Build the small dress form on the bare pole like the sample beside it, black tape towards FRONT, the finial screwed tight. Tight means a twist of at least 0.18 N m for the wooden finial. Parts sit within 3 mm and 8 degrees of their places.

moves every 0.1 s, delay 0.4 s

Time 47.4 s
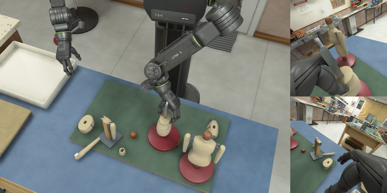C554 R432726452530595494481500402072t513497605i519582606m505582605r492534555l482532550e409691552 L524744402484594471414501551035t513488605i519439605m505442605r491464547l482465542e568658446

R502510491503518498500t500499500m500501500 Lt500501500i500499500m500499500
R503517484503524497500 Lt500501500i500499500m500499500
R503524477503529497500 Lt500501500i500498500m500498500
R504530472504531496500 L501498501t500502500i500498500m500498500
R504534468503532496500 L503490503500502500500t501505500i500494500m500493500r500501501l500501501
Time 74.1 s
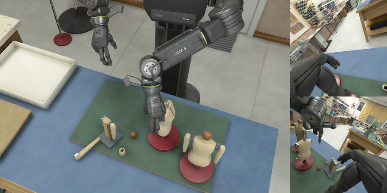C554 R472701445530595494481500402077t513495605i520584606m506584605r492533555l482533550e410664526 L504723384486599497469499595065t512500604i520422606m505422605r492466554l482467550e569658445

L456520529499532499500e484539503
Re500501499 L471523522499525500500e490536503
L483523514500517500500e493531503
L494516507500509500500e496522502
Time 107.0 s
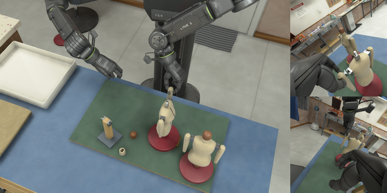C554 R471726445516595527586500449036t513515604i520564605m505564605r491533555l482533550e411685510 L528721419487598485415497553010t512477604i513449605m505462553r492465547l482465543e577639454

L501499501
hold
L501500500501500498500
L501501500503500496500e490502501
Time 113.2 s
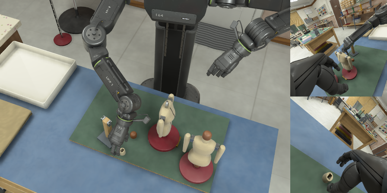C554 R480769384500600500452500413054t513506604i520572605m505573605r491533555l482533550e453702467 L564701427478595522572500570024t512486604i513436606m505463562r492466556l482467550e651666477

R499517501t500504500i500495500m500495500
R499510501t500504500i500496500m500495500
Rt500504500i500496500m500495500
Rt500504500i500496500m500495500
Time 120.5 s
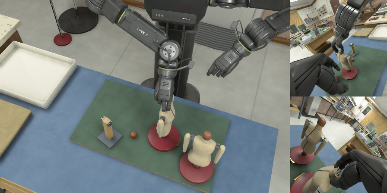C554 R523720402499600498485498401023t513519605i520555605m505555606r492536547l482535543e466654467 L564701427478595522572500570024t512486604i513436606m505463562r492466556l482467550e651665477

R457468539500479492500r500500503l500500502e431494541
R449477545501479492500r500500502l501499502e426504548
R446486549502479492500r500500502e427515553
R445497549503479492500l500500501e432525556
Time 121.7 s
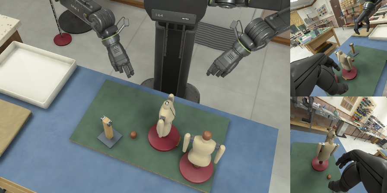C554 R484711436520598508542499409042t512512605i520566605m505566606r492534555l482533549e415663506 L564701427478595522572500570024t512486604i513436606m505463562r492466556l482467550e651665477

hold
hold
hold
hold
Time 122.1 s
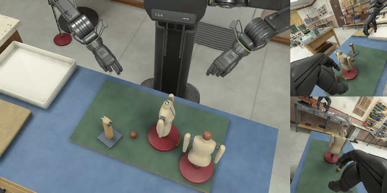C554 R472721447524595518562499421042t512512605i520566605m505566606r492534555l482532550e408676520 L564701427478595522572500570024t512486604i513436606m505463562r492466556l482467550e651665477

hold
hold
hold
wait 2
R500496501e501494498 L500495501e499495499
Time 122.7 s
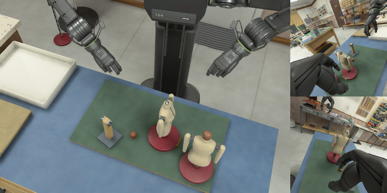C554 R472721447524595519563500422042t512512605i520566605m505566606r492534555l482532550e408676520 L564701427478595522572500570024t512486604i513436606m505463562r492466556l482467550e651665477

R500489501e501487498 L500488501e499488499
R500480501e501479498 L500479501e499481499
R501472501e500476498 L500472502e499476499
R501469502e500473498 L501469502e499473499
R500469502e500472498 L501470502e499472499
R500470501e500472498 L501471501e499471499
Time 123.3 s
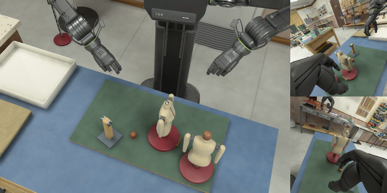C554 R472719447524595519563500422042t512512605i520566605m505566606r492534555l482532550e408675520 L564699427478595522572500570024t512486604i513436606m505463562r492466556l482467550e651664477

R500471501e500472498 L500471501e499471499
R500472501e500472498 L500472501e499471499
R500472501e500471498 L500472501e499472499
R500473501e500472498 L500473501e499472499
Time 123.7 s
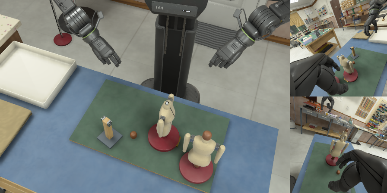C554 R472707447524595519563500422042t512512605i520566605m505566606r492534555l482532550e408663520 L564687427478595522572500570024t512486604i513436606m505463562r492466556l482467550e651653477

R501473501e500472498 L500473501e499473499
R501477502e500474498 L500477501e500474499
R501484502e500480498 L500484502e500480500
R500492501
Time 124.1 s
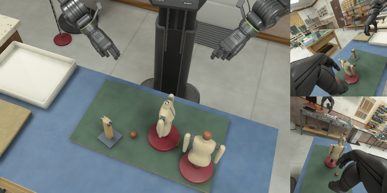C554 R472697447524595519563500422042t512512605i520566605m505566606r492534555l482532550e408653520 L564677427478595522572500570024t512486604i513436606m505463562r492466556l482467550e651643477

R500497501
hold
hold
B500502500
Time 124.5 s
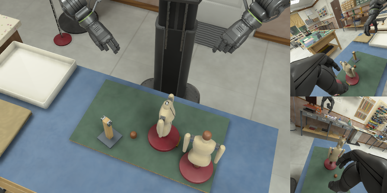C554 R472692447524595519563500422042t512512605i520566605m505566606r492534555l482532550e408646520 L564671427478595522572500570024t512486604i513436606m505463562r492466556l482467550e651635477

B502510500
L502499501 B504523500
B506536500
B507545500
B508552500
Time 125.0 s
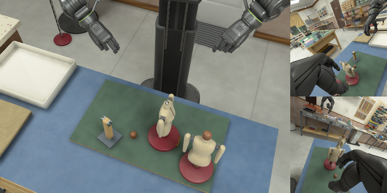C554 R472691447524595519563500422042t512512605i520566605m505566606r492534555l482532550e409646520 L564671427478595522572500570024t512486604i513436606m505463562r492466556l482467550e651635477

B509555500
B509553500
B508548500
B507540500
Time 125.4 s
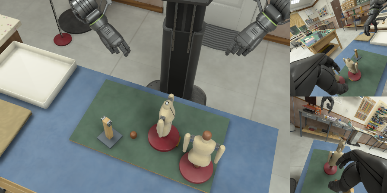C554 R489691441524595519563500422042t512512605i520566605m505566606r492534555l482532550e428646513 L581671421478595522572500570024t512486604i513436606m505463562r492466556l482467550e671636471

B505529500
B502516500
hold
hold
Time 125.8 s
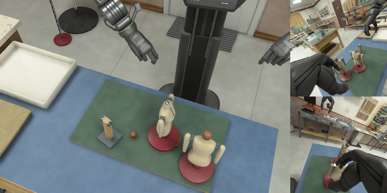C554 R511691433524595519563500422042t512512605i520566605m505566606r492534555l482532550e448646506 L603671413478595522572500570024t512486604i513436606m505463562r492466556l482467550e691635463

hold
hold
hold
hold
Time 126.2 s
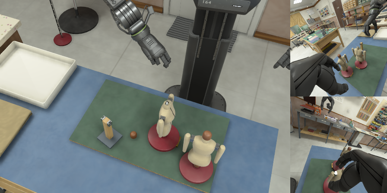C554 R516691431524595519563500422042t512512605i520566605m505566606r492534555l482532550e452646505 L609671411478595522572500570024t512486604i513436606m505463562r492466556l482467550e695635461

hold
hold
hold
hold
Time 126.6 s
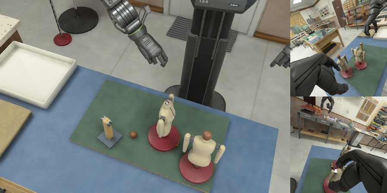C554 R515691432524595519563499422042t512512605i520566605m505566606r492534555l482532550e452646504 L607671411478595522572500570024t512486604i513436606m505463562r492466556l482467550e695635462

hold
hold
R498510497498500502500t500499500i500502500m500502500
R493522493497500504500t500493500i500508500m500508500
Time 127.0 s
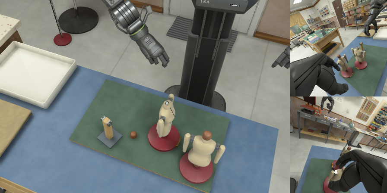C554 R516691432524595519563500422042t512512605i520566605m505566606r492534555l482532550e452646504 L608671411478595522572500570024t512486604i513436606m505463562r492466556l482467550e695636462

R487538487496500505500t500492500i500508500m500508500
R483550482496500506500i500506500
R479559478495501506500
R478563476495501506500e505513479
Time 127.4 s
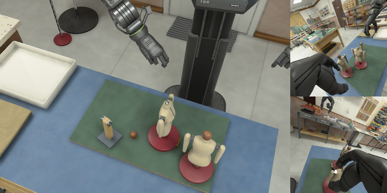C554 R515692431524595518563499422042t512511605i520567605m505567606r492534555l482532550e452646504 L608671411478595522572500570024t512486604i513436606m505463562r492466556l482467550e695635462

R478565476495501506500e507515474
R478565476495500506500
R477565477495500506500
R477566476495500506500
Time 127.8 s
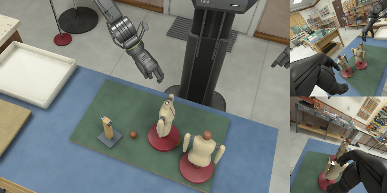C554 R509711424517598514563500422058t512504605i520575605m505574606r492534555l482532550e453651498 L608671411478595522572500570024t512486604i513436606m505463562r492466556l482467550e695636462

R478566476495501506500
R479566476495501506500e518538475
R480565479495501506500e521541476
R483561482495501506500e522542480
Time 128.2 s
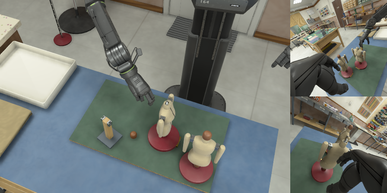C554 R501734415511599509563500422058t512504605i520575605m505575606r492534555l482532550e456659489 L608671411478595522572500570024t512486604i513436606m505463562r492466556l482467550e695636462

R488551488495501505500e520537486
R494539494496500504500
R498522498
hold
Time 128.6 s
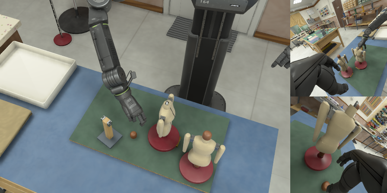C554 R493757406504600504563500422058t512504605i520575605m505575606r492534555l482532550e463673481 L608671411478595522572500570024t512486604i513436606m505463562r492466556l482467550e695635462

R500502501
hold
hold
hold
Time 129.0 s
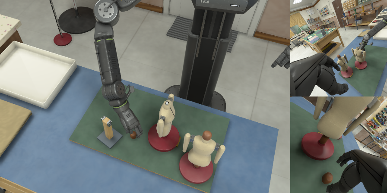C554 R491769404501600501563500422058t512504605i520575605m505575606r492534555l482532550e467681479 L608671411478595522572500570024t512486604i513436606m505463562r492466556l482467550e695635462

hold
R500498500
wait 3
R500506501t500502500i500497500m500497500
R500513501t500504500i500495500m500495500
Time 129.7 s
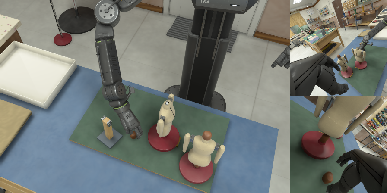C554 R491770404500600500562500422058t512504605i520575605m505575606r492534555l482532550e467681479 L608671411478595522572500570024t512486604i513436606m505463562r492466556l482467550e695635462

R500519502t500504500i500495500
R500522502t500504500i500495500m500495500
R500520502t500504500i500495500m500495500
R500517501t500504500i500495500m500494500
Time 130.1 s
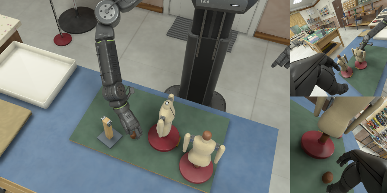C554 R491771403500600500562500422056t512504605i520573605m505573606r492534555l482532550e467681479 L608671411478595522572500570024t512486604i513436606m505463562r492466556l482467550e695635462

R500510501t500504500i500495500m500494500
Rt500504500i500495500m500494500
R500501501t500504500i500495500m500494500
Rt500504500i500495500m500494500
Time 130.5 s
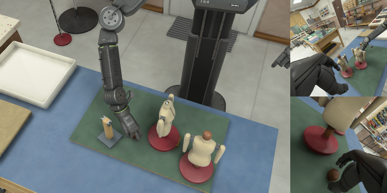C554 R491779404500600500562500422043t513510605i520566605m505566606r492534555l482532550e472689478 L608671411478595522572500570024t512486604i513436606m505463562r492466556l482467550e695635462

Rt500505500i500495500m500494500
Rt500505500i500495500m500494500
Rt500505500i500495500m500494499
Rt500500499i500495500m500499499
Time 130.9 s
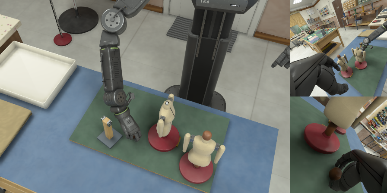C554 R491780404500600500562500422033t513514605i520561605m505559606r492534555l482532550e472690478 L608671411478595522572500570024t512486604i513436606m505463562r492466556l482467550e695635462

Rt500502500i500498500m500498499
Rt500509498i500498499m500495498
Rt501515497i499496498m500493497r500500498l501500498
R500497501m500494498
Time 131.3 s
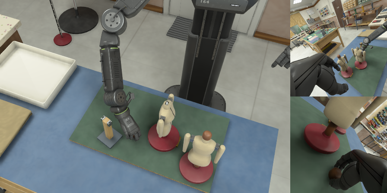C554 R491780403500600500562500422026t513516605i520555606m505554606r492534555l482532550e473690478 L608671411478595522572500570024t512486604i513436606m505463562r492466556l482467550e695635462

R501487502500499500500i499495499m500493498r500500497
R502475503500496500500l501500498
R505458509500491500500r500500498e479468506
R510445515500486500500i499494498r500500498l500500498e475461509
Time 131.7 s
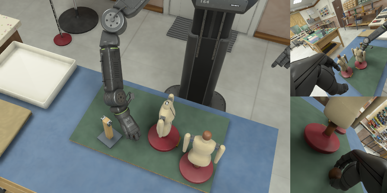C554 R491780403500600500562500422024t513518604i520554605m505554605r492534554l483532548e472690478 L608671411478595522572500570024t512486604i513436606m505463562r492466556l482467550e695635462

R515437523500483500500t501514497i499493498m499492496r500500498l500500498e473456515
R518435527500482500500t501516497m499491496r499500498l500500498e476459518
R521434529501482500500i499493498r499500498e480462519
R523434528501482499500t501517496r500501498l500501499e484467519
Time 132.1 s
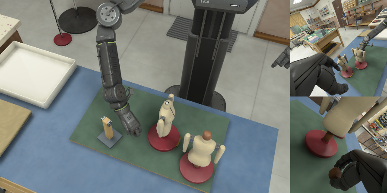C554 R492768405500600500569500428023t513518604i520554605m506554606r492534551l483533546e466680480 L608671411478595522572500570024t512486604i513436606m505463562r492466556l482467550e695635462

R525434524501481499500e488470516
R527434520501480499500
R530434511501478500500
R533435500501476500500r499501499l500501499
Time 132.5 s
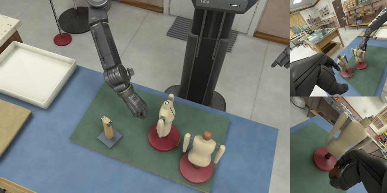C554 R499745414499600499583500444023t513518605i520554605m505553605r492534549l482533544e458666487 L608671411478595522572500570024t512486604i513436606m505463562r492466556l482467550e695635462

R535441484501474500500
R536448471501472500500e526486450
R534462462501471500500e537489442
R530476461501472499500e542495443
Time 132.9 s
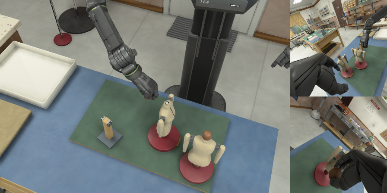C554 R507725419499600499593500463023t513518605i520554605m505553605r492534548l482534544e456659490 L608671411478595522572500570024t512486604i513436606m505463562r492466556l482467550e695636462

R521492471500477499500
R512505484500484499500
R504507495499491500500
hold
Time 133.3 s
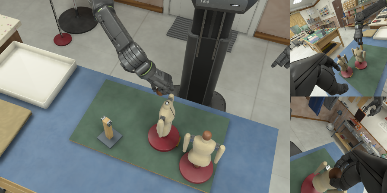C554 R520708407499600501600501500023t513518605i520554605m505553605r491535548l482534543e467654471 L608671411478595522572500570024t512486604i513436606m505463562r492466556l482467550e695635462

R499501502
hold
hold
hold
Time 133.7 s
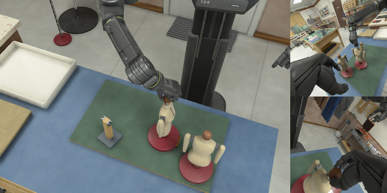C554 R524710402500600501599500515023t513518605i520554605m505553605r491535548l482534543e473656464 L608671411478595522572500570024t512486604i513436606m505463562r492466556l482467550e695636462

R500500501
hold
R499500502
hold
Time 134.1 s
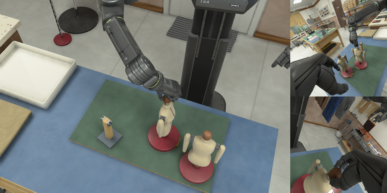C554 R523710402500600500599500515023t513518605i520554605m505553605r491535548l482534543e473656464 L608671411478595522572500570024t512486604i513436606m505463562r492466556l482467550e695635462

hold
R500500501
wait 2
R500501502
R501503502
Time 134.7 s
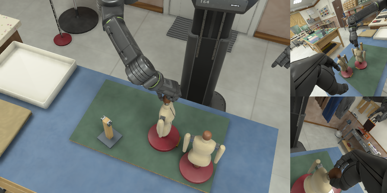C554 R523710402500600500599500515023t513518605i520554605m505553605r491535548l482534543e473656464 L608671411478595522572500570024t512486604i513436606m505463562r492466556l482467550e695636462

R501505501
R501506501
R500506501
R500506502
R500506502
R500507502t500516496m500492497r500501499l500501500
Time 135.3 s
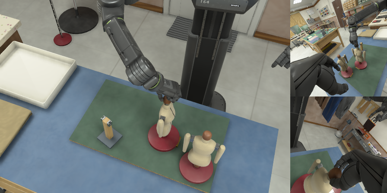C554 R524712402500600500599500515023t513518605i520554605m505553605r491535548l482534543e474657464 L608671411478595522572500570024t512486604i513436606m505463562r492466556l482467550e695636462

hold
R500499501
hold
hold
